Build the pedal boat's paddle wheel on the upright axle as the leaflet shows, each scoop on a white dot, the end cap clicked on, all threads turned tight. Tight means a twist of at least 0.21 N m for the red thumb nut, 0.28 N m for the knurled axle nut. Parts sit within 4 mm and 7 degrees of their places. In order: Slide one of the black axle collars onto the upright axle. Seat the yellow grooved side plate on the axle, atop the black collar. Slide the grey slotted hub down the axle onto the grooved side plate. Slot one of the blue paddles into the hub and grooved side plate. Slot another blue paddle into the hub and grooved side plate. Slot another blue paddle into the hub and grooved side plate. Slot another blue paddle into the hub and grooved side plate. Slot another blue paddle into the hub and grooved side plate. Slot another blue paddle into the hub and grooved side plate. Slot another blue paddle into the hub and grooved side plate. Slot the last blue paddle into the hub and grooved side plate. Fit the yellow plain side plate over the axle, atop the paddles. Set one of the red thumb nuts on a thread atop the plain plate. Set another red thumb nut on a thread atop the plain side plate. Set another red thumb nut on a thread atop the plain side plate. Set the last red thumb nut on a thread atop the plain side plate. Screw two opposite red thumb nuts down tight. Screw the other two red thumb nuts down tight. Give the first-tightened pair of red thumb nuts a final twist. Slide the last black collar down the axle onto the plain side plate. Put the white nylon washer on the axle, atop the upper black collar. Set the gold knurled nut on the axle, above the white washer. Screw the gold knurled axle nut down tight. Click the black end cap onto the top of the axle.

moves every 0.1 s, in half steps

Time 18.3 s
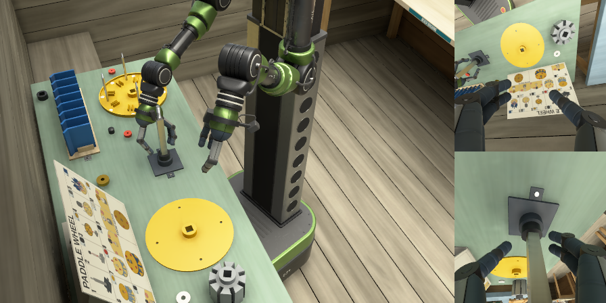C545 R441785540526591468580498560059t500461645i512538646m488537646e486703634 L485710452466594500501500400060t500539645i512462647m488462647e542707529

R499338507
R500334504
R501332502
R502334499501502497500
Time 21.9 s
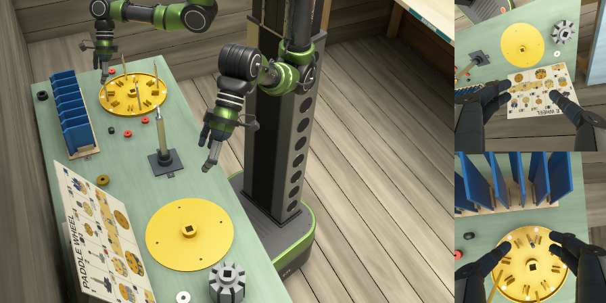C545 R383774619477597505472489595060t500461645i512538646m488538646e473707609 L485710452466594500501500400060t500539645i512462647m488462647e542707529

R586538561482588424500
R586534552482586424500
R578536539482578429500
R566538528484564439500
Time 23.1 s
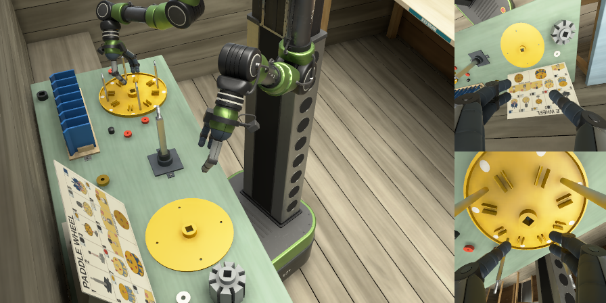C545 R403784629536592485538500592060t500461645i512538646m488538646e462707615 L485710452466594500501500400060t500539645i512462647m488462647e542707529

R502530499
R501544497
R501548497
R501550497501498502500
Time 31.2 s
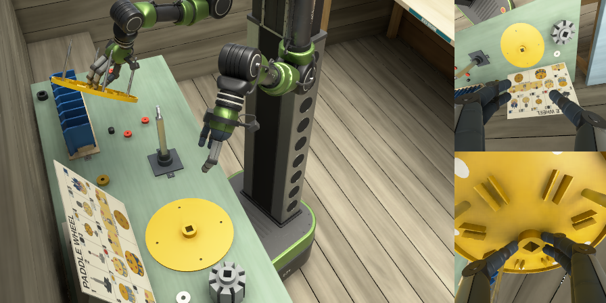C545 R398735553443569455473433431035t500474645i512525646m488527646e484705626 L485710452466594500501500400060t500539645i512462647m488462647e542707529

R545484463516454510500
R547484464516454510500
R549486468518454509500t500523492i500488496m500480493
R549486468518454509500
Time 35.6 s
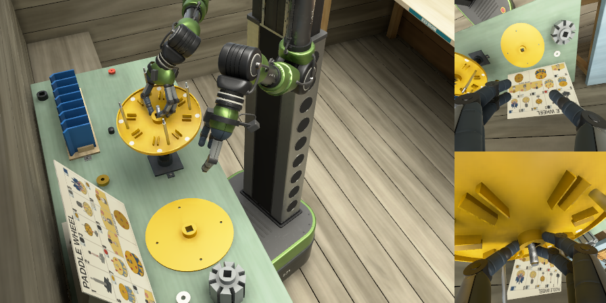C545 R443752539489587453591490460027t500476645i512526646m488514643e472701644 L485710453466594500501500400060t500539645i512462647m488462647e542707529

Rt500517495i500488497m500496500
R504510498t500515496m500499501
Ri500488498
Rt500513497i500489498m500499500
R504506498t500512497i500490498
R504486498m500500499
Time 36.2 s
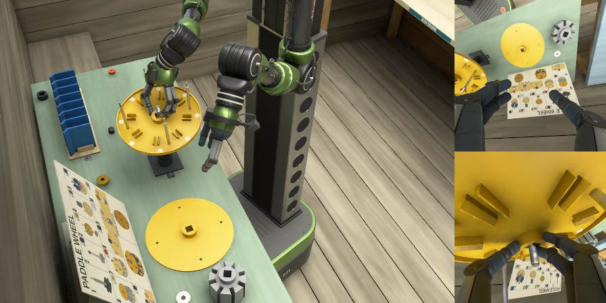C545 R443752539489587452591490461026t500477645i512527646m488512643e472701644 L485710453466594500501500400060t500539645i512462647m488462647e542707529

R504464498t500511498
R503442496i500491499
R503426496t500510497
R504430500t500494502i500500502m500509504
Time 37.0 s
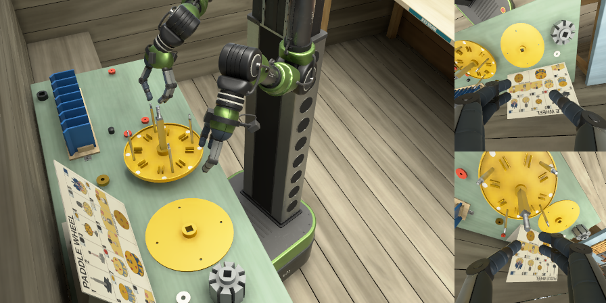C545 R443736538489587453591490461027t500477646i512522647m488521646e472702642 L485710452465594500501500400060t500539645i512462647m488462647e542707529

Rm500501500
hold
hold
R499500503497500504500
R499502503492500506500
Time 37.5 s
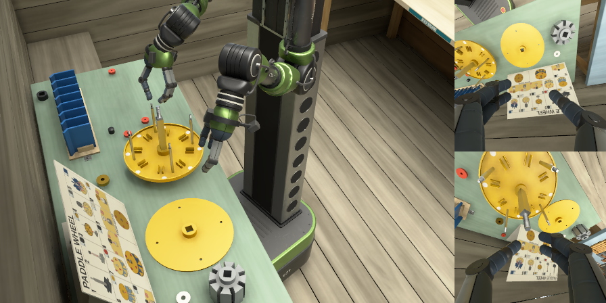C545 R443736539489587452591490461028t500477646i512522647m488522647e472702643 L485710452466594500501500400060t500539645i512462647m488462647e542707529

R498502505491500509500
R498504505489500510500
R498502505489500510500
R500504504489500510500
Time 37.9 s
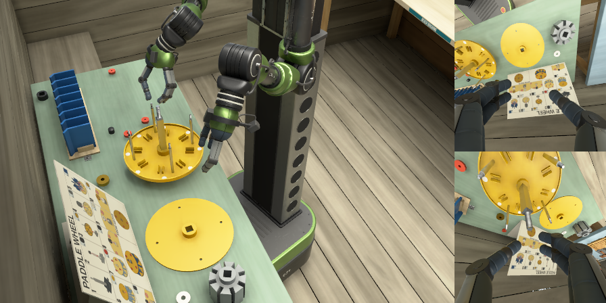C545 R442736539484583447592492461028t500477646i512522647m488522647e471700647 L485710452466594500501500400060t500539645i512462647m488462647e542707529

R499502503489500510500
R500508504491498509500
R499522503
R499538503
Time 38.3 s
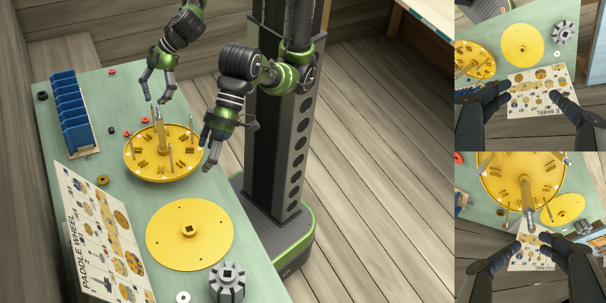C545 R442739539481580443592495462028t500477646i512522647m488522647e470699650 L485710452466594500501500400060t500539645i512462647m488462647e542707529

R499552503498500501500
R501558502
R501554502
R503546501
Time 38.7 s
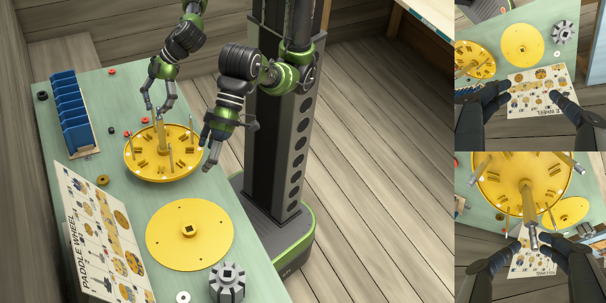C545 R442748539481580443592495462028t500477646i512522647m488522647e470698651 L485710452466594500501500400060t500539645i512462647m488462647e542707529

R503540501
R501536502
R501524502
hold
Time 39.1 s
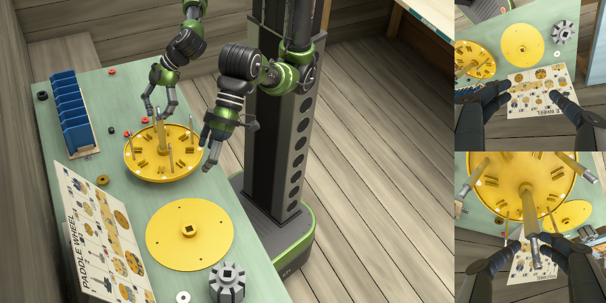C545 R442753539481580442592495462028t500477646i512522647m488522647e470699650 L485710452466594500501500400060t500539645i512462647m488462647e542707529

hold
hold
R501532502
R501566502
R500592500
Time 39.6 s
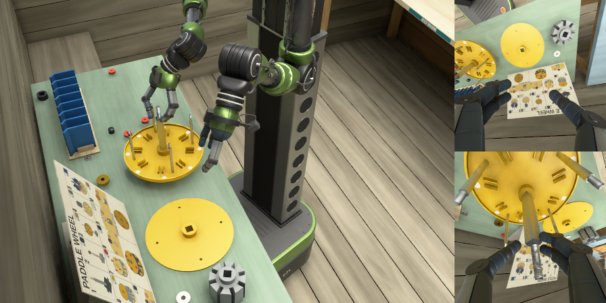C545 R442757539481580443592495462028t500477646i512522647m488522647e470699650 L485710452465594500501500400060t500539645i512462647m488462647e542707529

R500598500
R500598500
R501600502i500499499
R501600502
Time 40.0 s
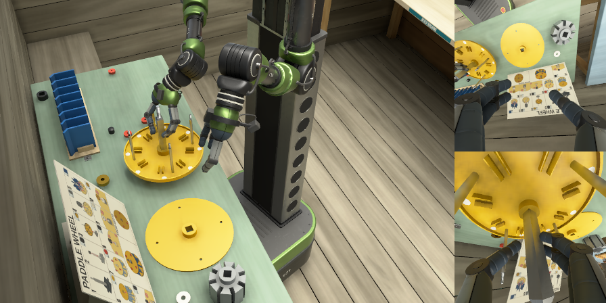C545 R442774539481580443592495462028t500477646i512523647m488522647e470701646 L485710452466594500501500400060t500539645i512462647m488462647e542707529

R500596500
R501576502i500498500
R501552502
R501536506
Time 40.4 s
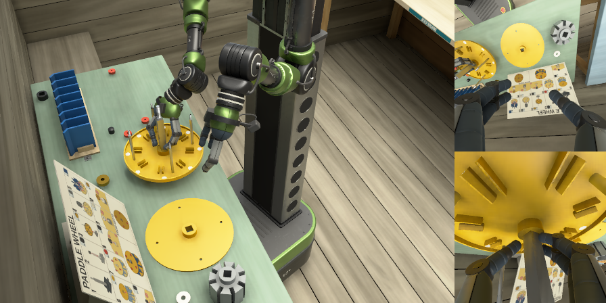C545 R442785538482579441592494462027t500477646i512520643m488522647e470702642 L485709453465594500501500400060t500539645i512462647m488462647e542707529

hold
Ri500503505
hold
Ri500504507
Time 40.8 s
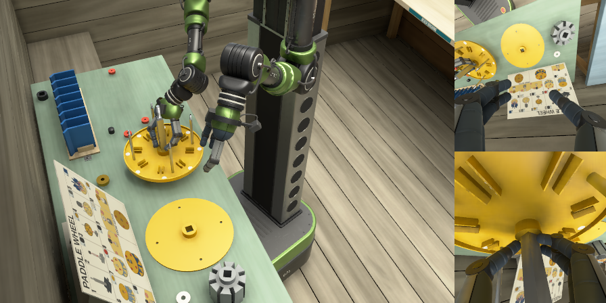C545 R443785538482578441592492462026t500477646i512518641m488522647e470702641 L485710453465594500501500400060t500539645i512462647m488462647e543707529

Ri500505508
R494518511i500506508
R494494511i500508509
R494470510i500509508
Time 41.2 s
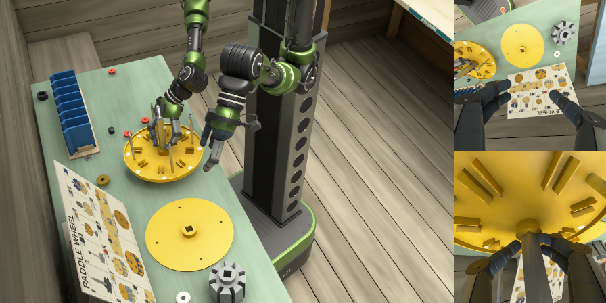C545 R443785538482579441592492462026t500477646i512519645m488522647e470702642 L485710453465594500501500400060t500539645i512462647m488462647e542707529

R494448507i500509506
R498426501
R503416501i500500499
R504416503i500498498
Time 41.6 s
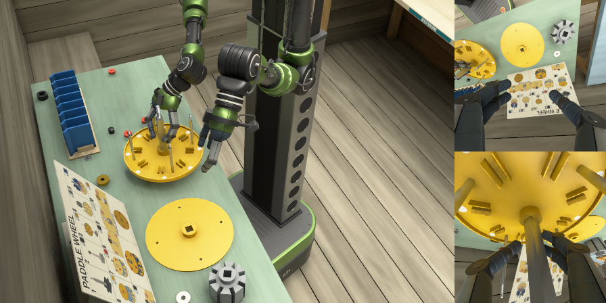C545 R442775539481580443592494462031t500477646i512527651m488522647e470701646 L484710452466594500501500400060t500539645i512462647m488462647e542708528

R503418501i500496496
R500418500i500496497
R500420500
R500420500
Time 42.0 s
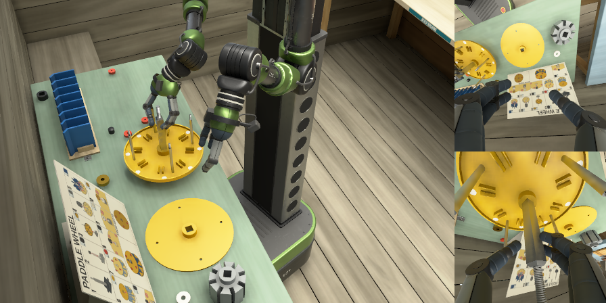C545 R442761539481580443592495462028t500477646i512523647m488522647e470699649 L485710452465594500501500400060t500539645i512462647m488462647e542707529

R501420502i500499499
R501418502
R501418502i500498499
R501420502
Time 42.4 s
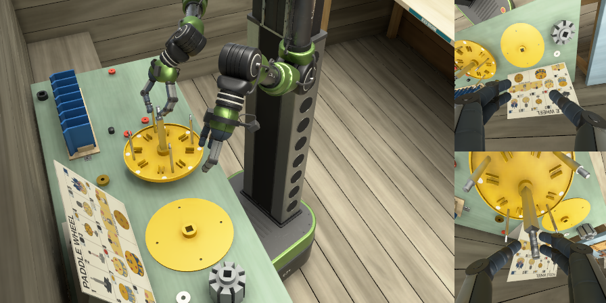C545 R442748539481580443592495462028t500477646i512522646m488522647e470698651 L485710452466594500501500400060t500539645i512462647m488462647e542707529

R501420502i500500501
R501432502i500501500
R502456499
R502480499
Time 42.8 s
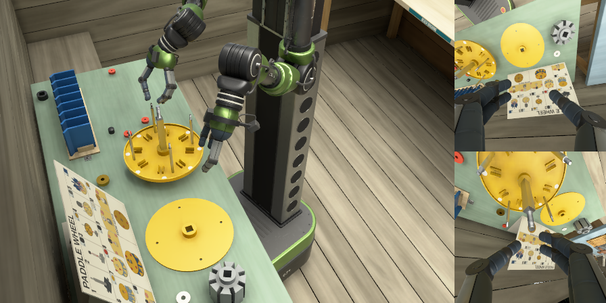C545 R442736539481580443592495462028t500477646i512522647m488522647e470699651 L485710452466594500501500400060t500539645i512462647m488462647e542707529

hold
hold
Ri500499500
hold
hold
R501500502
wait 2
R497502499502502499500
R496504497505502497500
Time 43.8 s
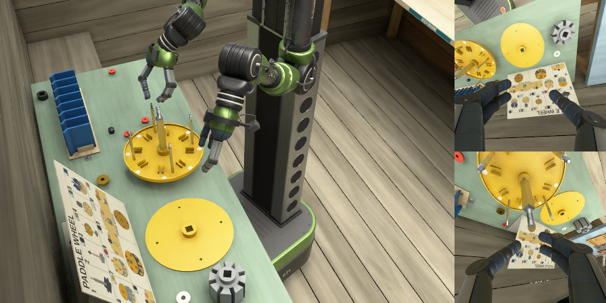C545 R442736539481580443592495462028t500477646i512522646m488522647e470699650 L485710452466594500501500400060t500539645i512462647m488462647e542707529

R494506496507502497500
R496508495507500497500
R496522497505500497500
R499536498
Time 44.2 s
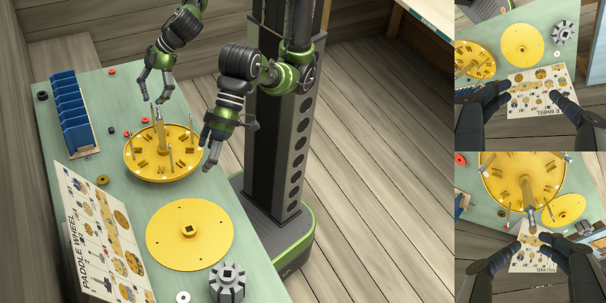C545 R441738538482582446592494461028t500477646i512522646m488522647e471700647 L485710452466594500501500400060t500539645i512462647m488462647e542707529

R500552500
R501558502
R501554502
R501548502
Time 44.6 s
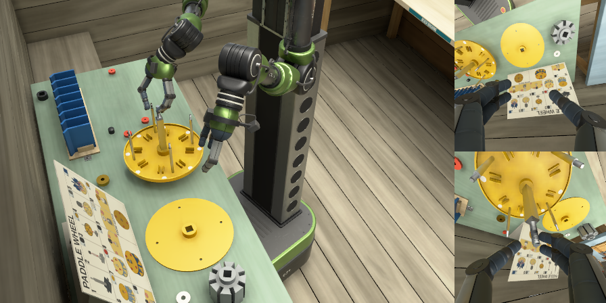C545 R441747538482583447592494461028t500477646i512522646m488522647e471700647 L485710452466594500501500400060t500539645i512462647m488462647e542707529

R501542502
R501536502
R501526502
hold
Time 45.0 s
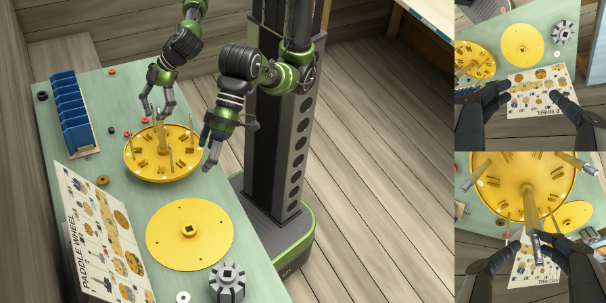C545 R441752538482583446592494461028t500477646i512523647m488522647e471700647 L485710452466594500501500400060t500539645i512462647m488462647e542707529

hold
hold
hold
R499534503i500497500
R498568501
